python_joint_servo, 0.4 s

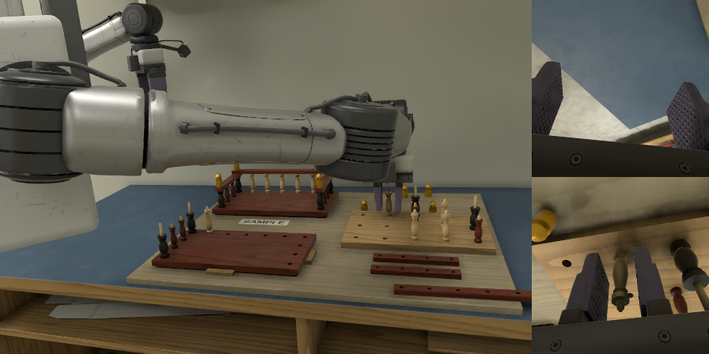R joints 79 12 -86 58 80 -86 2, 651 -64 51, 0 0 -100, 71 -71 0, 26. L joints 153 85 -127 129 110 -106 46, 321 404 292, 0 0 -100, 0 -100 0, 94. Torso joints 262. Base. Camera 24 -777 379, 43 86 -26, 88 -46 -8
right.servo_j([1.382, 0.202, -1.497, 1.019, 1.395, -1.509, 0.029])
right.gripper.move(0.026)
left.servo_j([2.664, 1.477, -2.218, 2.255, 1.928, -1.854, 0.798])
left.gripper.move(0.094)
torso.move(0.262)
base.move(0.000, 0.000, 0.000)

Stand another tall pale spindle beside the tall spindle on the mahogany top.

right.servo_j([1.382, 0.201, -1.497, 1.017, 1.394, -1.509, 0.028])
right.gripper.move(0.000)
base.move(0.000, 0.000, -0.001)
